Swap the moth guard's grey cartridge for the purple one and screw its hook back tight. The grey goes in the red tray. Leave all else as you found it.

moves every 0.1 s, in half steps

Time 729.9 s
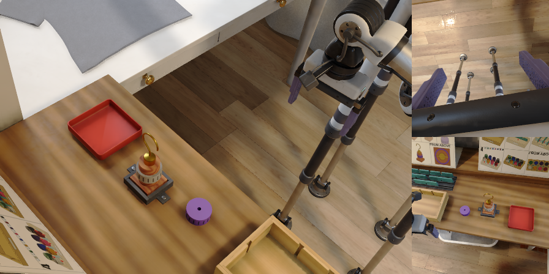C551 R577679413500600500422499562110e651648368

hold
B501498500
B505492500
B511484500
B517476500
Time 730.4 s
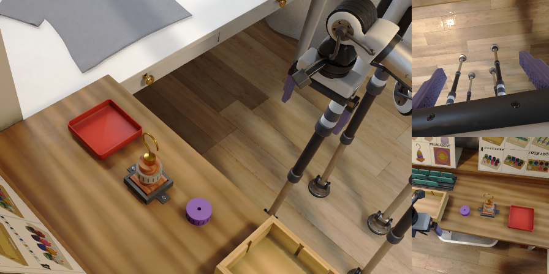C551 R572679413499600500422499562110e648648369

B521470500
B524465499
B526462499
B527460500
B527460500
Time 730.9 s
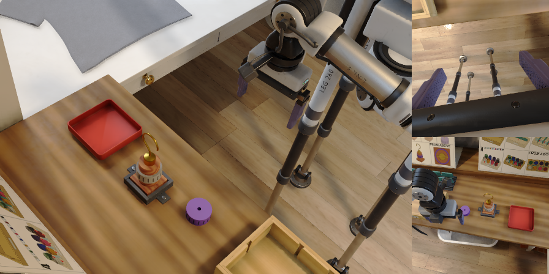C551 R551679415500600500422499562110e625648370

B526462500
B524466499
B520471500
B516477500
B511484500
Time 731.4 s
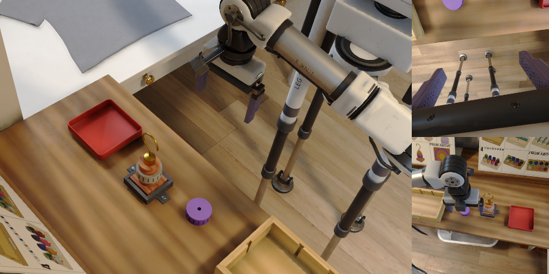C551 R530679417500600500422500562110e605648372

B505492500
hold
hold
hold
hold
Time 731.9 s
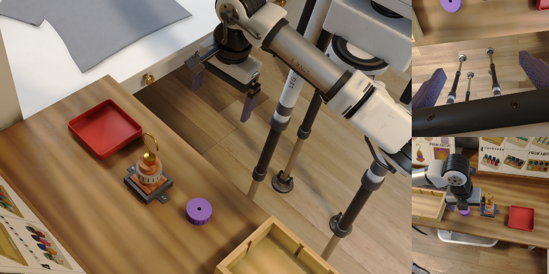C551 R529679417500600500422499562110e603648372

hold
hold
R488500497500486500480
R479502493498472500500
R473502493498464500500e481492506
R473502493500464500500e474506499
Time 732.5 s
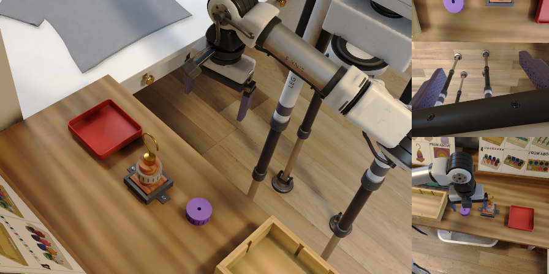C551 R526679416500600500414500552110e601646374

R471502492500464500500e476502499
R471502492500464500500
R472502495500464502500e481496504
R473502493500464502500e476510497
R473502493500464500500e476506499
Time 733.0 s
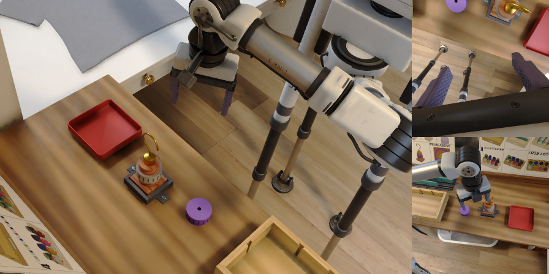C551 R518680414500600500402500521090e595646374

R471502492500464500500e474506501
R470502494500466500500e472510499
R471504492500466502500e476506501
R473502493500466502500
R479502493500468500500
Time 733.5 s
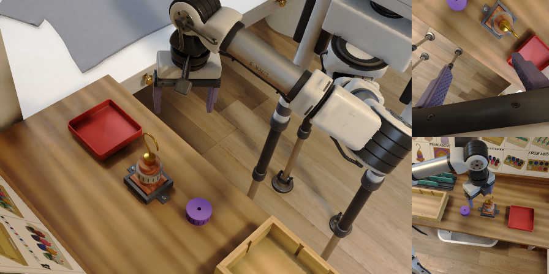C551 R510680412500600500401500485090e588647374

R486500496500482500500
R494500499500494500500
hold
hold
hold
R483516490500498500480
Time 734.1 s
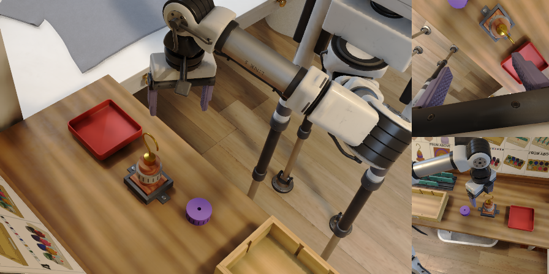C551 R508680411500600500403500477090e587646375

R466534480
R449554472500496500500
R444566467500496502475
R455576474500496502500
R474582485500496500500
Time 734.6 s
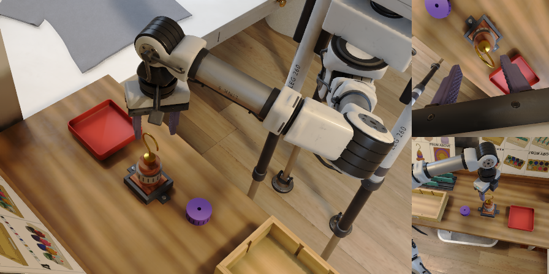C551 R497695405500600500403500474058e580653373

R491580495
R498574500500498502500
R500558500500498502500
R500542500
R500522500
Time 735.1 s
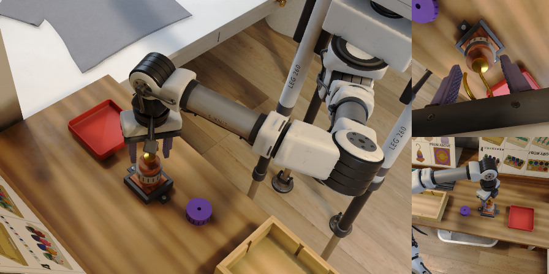C551 R496712404500600500404500472058e579660371

hold
hold
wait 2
R500502500500500500482
R502504500500500500460
R502504500500500500460
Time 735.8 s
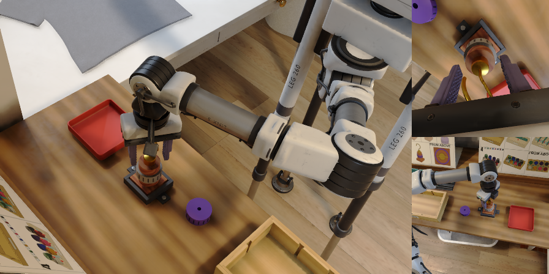C551 R496713404500600500404500472058e579661370

R500502498500500500460
R500500500500500500465
R500500500
hold
R500500500500496500500
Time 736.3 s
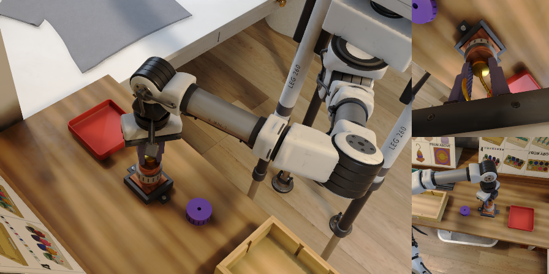C551 R496714404500600500404500472025e579661370

R500500500500472500500
R500500500500444500500
R500500500500416500500e498502500
R500500500500396500500
R500500500500386500500e498512496
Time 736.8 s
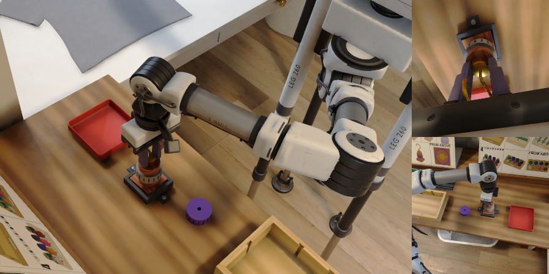C551 R496714404500600500434500425025e580659371

R500500500500384500500
R500500500500384500500e500494502
R500500500500384500500e498502500
R500500500498384500500
R498500500498386500500e498506498
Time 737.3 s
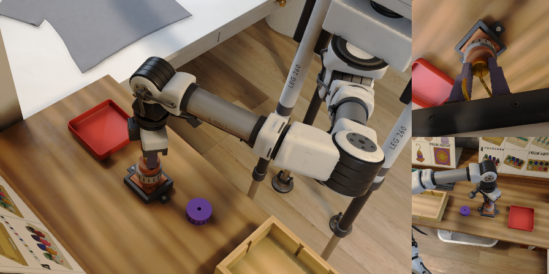C551 R496714404500600500522500402025e580659371

R500500498498386500500
R500500498500384500500e500506498
R500500498500384500500e500506498
R500500500498384500500
R500500500498384500500e500498500
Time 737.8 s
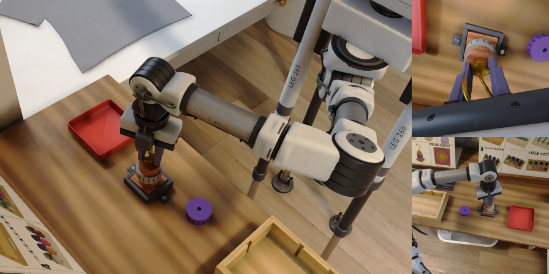C551 R496713404500600500598500480025e580659371

R500500500498384500500e500502500
R500500500500386500500
R500500500500388500500
R500502498500404500500
R500502498500426500500
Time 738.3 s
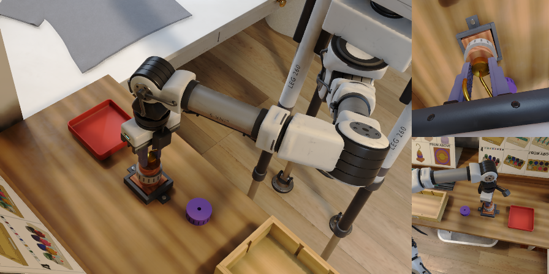C551 R496713404500600500570500571025e580654373

R502502498500456500500
hold
hold
R500502500
R500502500498502498533
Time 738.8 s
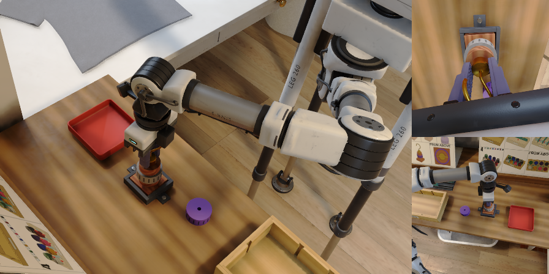C551 R496713404499600500555500583025e581652373

hold
R500502500500500500500
hold
R500500500
hold
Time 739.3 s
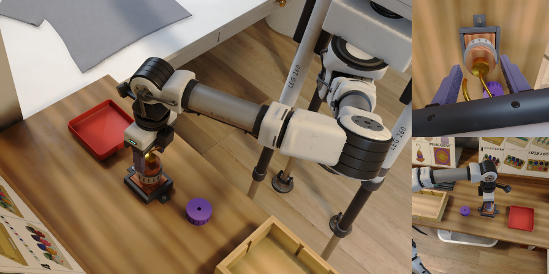C551 R496714404500600500555500583058e581652373

R500498500500508500500e498508496
R500500500500546500500e497522490
R500500500500588500500
R500500500500610500500
R500500500500614500500
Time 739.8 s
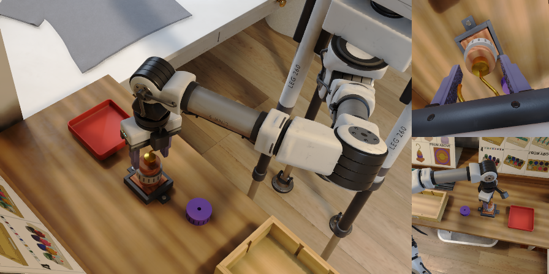C551 R496714404500600500590500544058e580658371

R500500500500616500500
R500500500500616500500
R500500500500616500500e491536491
R500500500500616500500
R498500500500614500500
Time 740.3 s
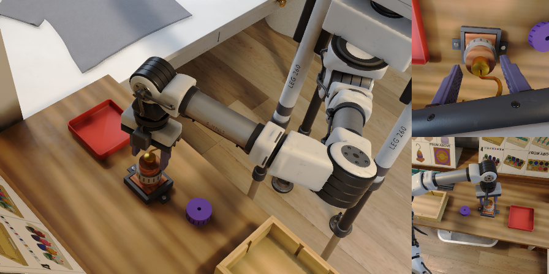C551 R496714404500600500583500444058e578667369

R500500500500614500500
R500500500500616500500
R500500500500616500500e500500500
R500500500500614500500
R500498500500614500500e500500500
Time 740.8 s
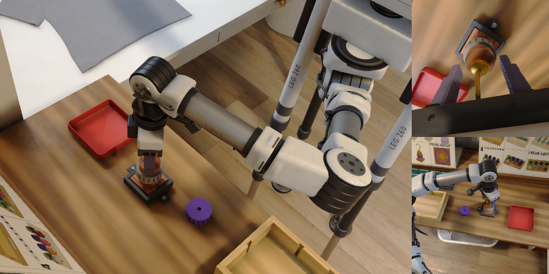C551 R496713404500600500494500400058e577670368

R500502500500616500500e502490502
R500500500500616500500
R500500500500614500500
R500500500500614500500e500500500
R500500500500616500500e500492502
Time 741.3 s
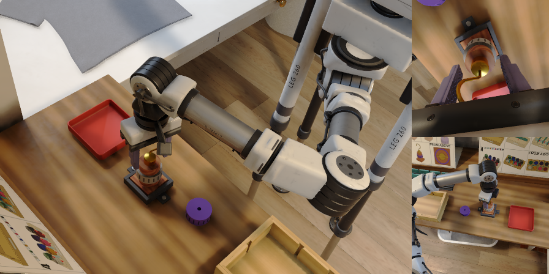C551 R496714404500600500416500446058e577671368

R500498500500616500500
R500502500500616498500e498502500
R500502498500614500500e502492502
R500498500500614500500
R500500500500616500500e500500500
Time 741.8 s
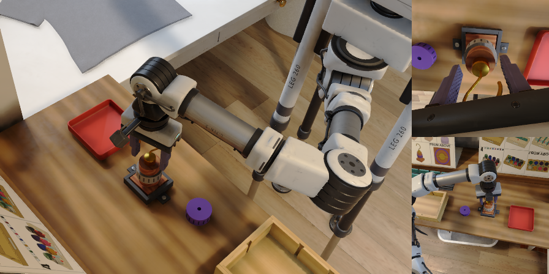C551 R496713404500600500416500555058e577671368

R500500500500616500500e500492502
R500500500498614500500
R500500500500614500500
R500500500500610500483
R500500500500586500500
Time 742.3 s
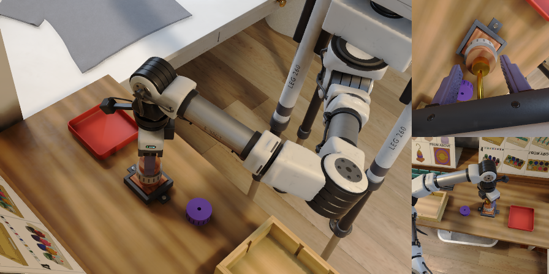C551 R496713404500600500504500600058e576673367

R500500500498556500500
R500498500500528500500
hold
R500500500
R500502500500498500473
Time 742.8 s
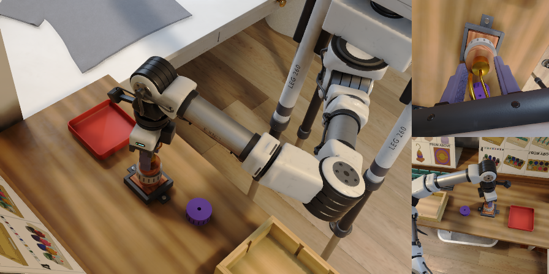C551 R496713404500600500530500595041e576675367

hold
R500500500
hold
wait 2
R500500500500470500500
R500500500500436500500
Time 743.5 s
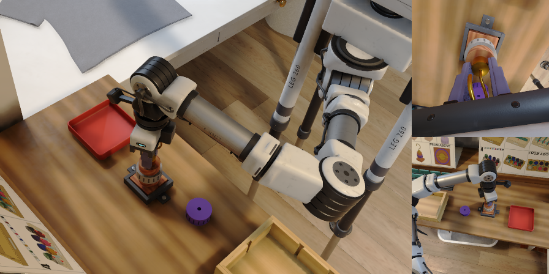C551 R496713404500600500522500598025e576674367

R500500500500408500500
R500500500500394500500
R500500500500386500500
R500500500500384500500
R500500500500384500500
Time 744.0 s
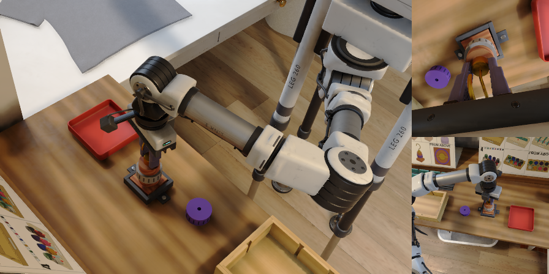C551 R496713404500600500434500575025e578668368

R500500500500386500500
R500500500500386500500
R500502500500384500500
R500502500500384500500
R500502500500384500500e502490502
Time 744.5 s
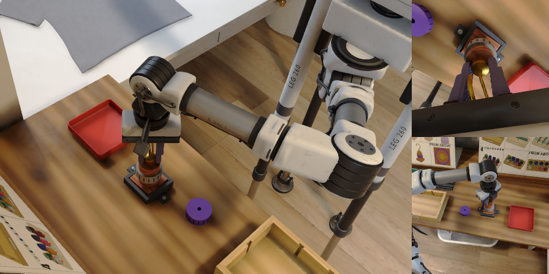C551 R496713404500600500400500491025e579660370

R500502500500384500500
R500502500500386500500e500500500
R500502500500386500500e500502500
R500502500500384500500e500500500
R500502500500384500500e498506498
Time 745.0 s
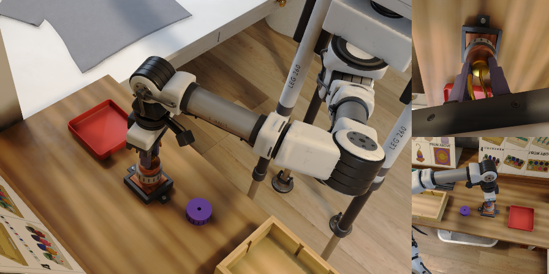C551 R496713404500600500457500410025e580659371

R500502500498384500500
R500502500500386500500e498508498
R500502498500386500500e500506498
R500502498500384500500e500496502
R500502500498384500500e500500500
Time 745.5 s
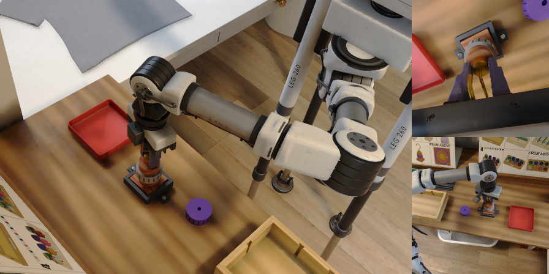C551 R496713404500600500565500424025e580659371

R500502500498384500500
R500502498500384500500e498506498
R500502498500384500500e500504498
R500502498500386500500e500496502
R500502500500384500500e498500502
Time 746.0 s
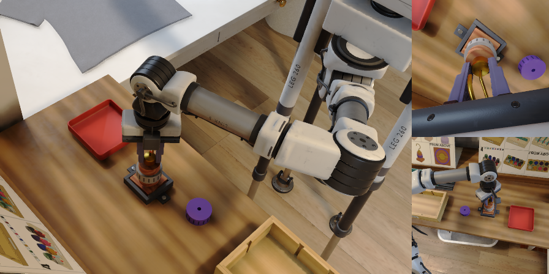C551 R496713404500600500598500518025e580659371

R500502500500386500500
R500502500500400500500e501484506
R500502498500420500500
R500502498500452498500
hold
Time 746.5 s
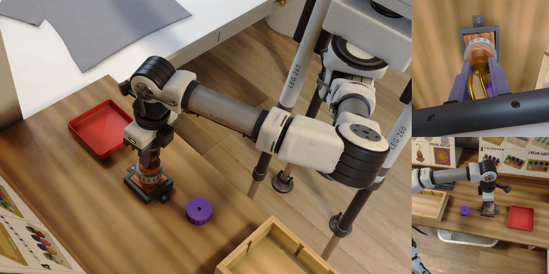C551 R496713404500600500557500582025e580656372

hold
hold
R500502500500500500533
hold
hold
hold
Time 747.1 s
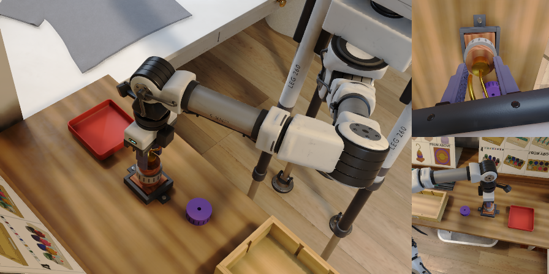C551 R496713404500600500555500583046e580656372

hold
R500500500
R500500500500526500500
R500500500500570500500
R500500500500602500500
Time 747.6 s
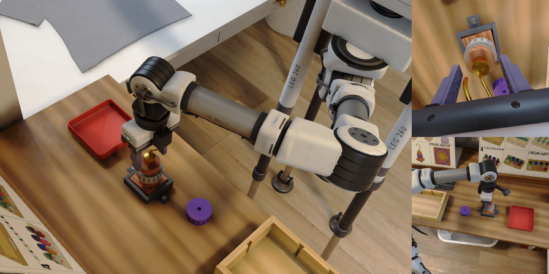C551 R496713404500600500579500561058e580658371

R500500500500612500500
R500500500500614500500e491538489
R500500500500616500500
R500500500500616500500
R500500500500616500500
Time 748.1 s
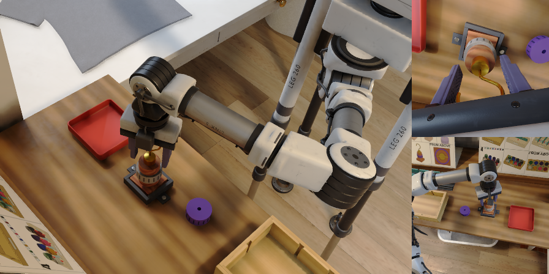C551 R496713404500600500593500463058e578666369

R500500500500616500500
R500500500500614500500
R500500500500614500500e500502500
R500500500500616500500
R500500500500616500500e500506498
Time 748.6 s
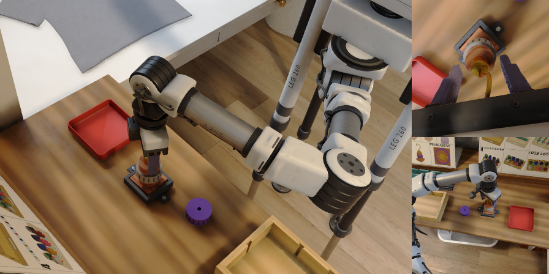C551 R496713404500600500525500403058e577670368

R500502500500614500500e502494500
R500500500500614500500
R500498500500616500500
R500500500500616500500e502496500
R500500500500614500500e504486502
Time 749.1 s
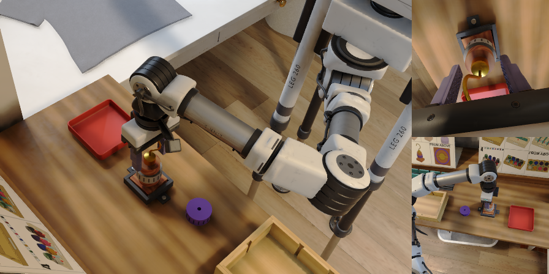C551 R496713404500600500422500438058e577671368

R500500500500614500500
R500502500500616498500e500500500
R500500498500616500500e502490502
R500498500500616500500
R500500500500616500500e496508500
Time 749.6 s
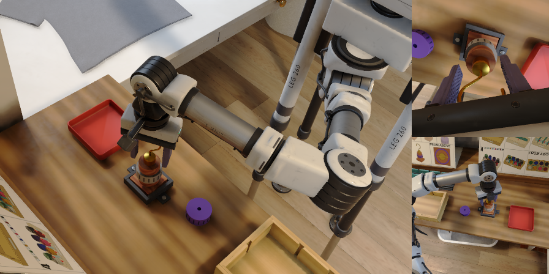C551 R496713404500600500404500527058e577670368

R500502500500614500500e500494502
R500500500500614500500
R500498500500616500500e498502500
R500500500500616500500e500492502
R500500500498614500500
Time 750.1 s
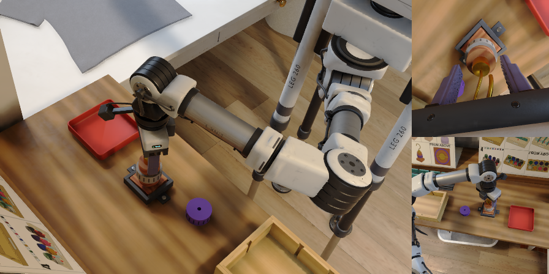C551 R496713404500600500475500597058e577670368

R500500500500598500482
R500500500500570500500
R500498500500540500500
R500498500500518500500
R500500500
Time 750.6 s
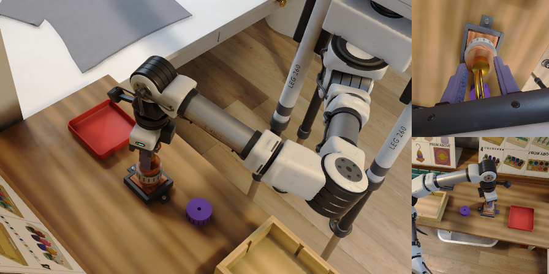C551 R496713404500600500530500595040e577673368

hold
R500500500498498500473
hold
hold
hold
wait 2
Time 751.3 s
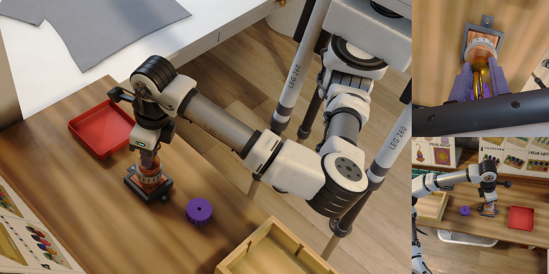C551 R496713404500600500530500595025e576672368

R500500500500470500500
R500500500500436500500
R500500500500408500500
R500500500500394500500
R500500500500386500500
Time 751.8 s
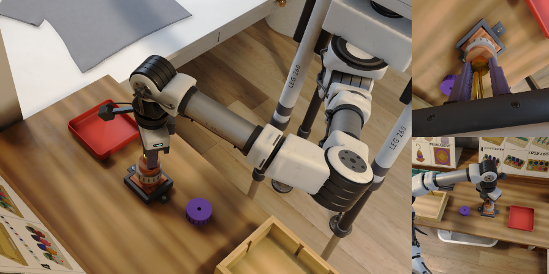C551 R496713404500600500461500592025e577668368

R500502500500384500500
R500502498500384500500e511464507
R500502498500384500500
R500502498500384502500
R500502500500386502500e504492502
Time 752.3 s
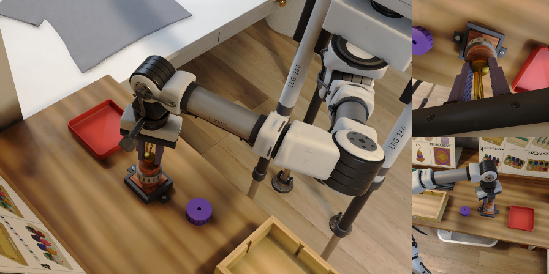C551 R496713404500600500401500512025e579660371

R500502500500386500500e502498500
R500502500500384500500e496506500
R500502498500384500500e500504498
R500502498500384500500
R500502498500384500500e500500500
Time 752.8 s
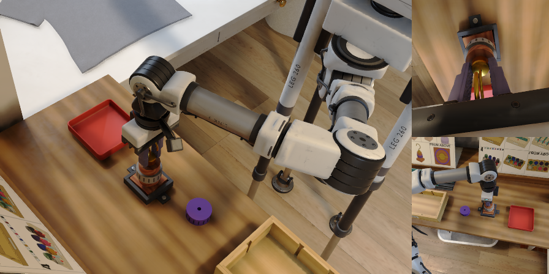C551 R496713404500600501440501420025e580659371

R500502500498386500500e500502500
R500502500498386500500e498508498
R500502498498384500500e502502498
R500502498498384500500e502496500
R500502498498384500500e500502500
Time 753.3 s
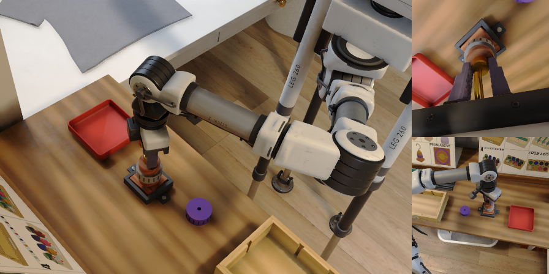C551 R496713404500600501539500408025e579659371

R500502500498384500500
R500502500498386500500e498506498
R500502500498386500500e498504498
R500502498500384500500e500496502
R500502500500384500500e500500500
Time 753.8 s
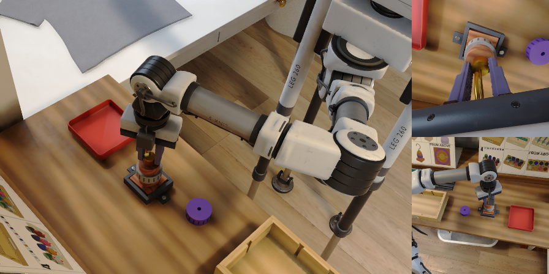C551 R496713404500600500599500487025e580659371

R500502500500384500500
R500502500500384500500e503478508
R500502500500388500500e500496502
R500502500500400500500e498504500
R500502500500418500500
